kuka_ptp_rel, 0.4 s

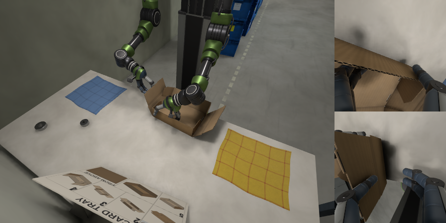R joints -5 0 77 73 -81 78, 437 -9 90, 0 53 -85, 1 -85 -53, 55, tips 0 -37 146, 12 35 146, -12 35 146. L joints 10 6 67 62 -70 81, 520 159 39, 13 -30 -95, 36 -87 32, 103, tips 0 59 146, 12 -65 145, -12 -58 147. Torso joints 792. Base. Camera 947 469 693, -54 -37 -76, -55 83 -2

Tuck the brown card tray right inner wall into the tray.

R: PTP_REL {A1 -0.02, A2 -0.04, A3 0.06, A4 -0.01, A5 0.02, A6 0.01}
R: GRIP(55.1)
L: PTP_REL {A1 -1.29, A2 -2.29, A3 3.18, A4 -0.20, A5 9.47, A6 6.59}
L: GRIP(107.3)
L: SET_thumb({thumb_x 0.0, thumb_y 1.4, thumb_z 0.1})
L: SET_index({index_x 0.0, index_y -1.2, index_z -0.5})
L: SET_middle({middle_x 0.0, middle_y -0.9, middle_z 0.3})
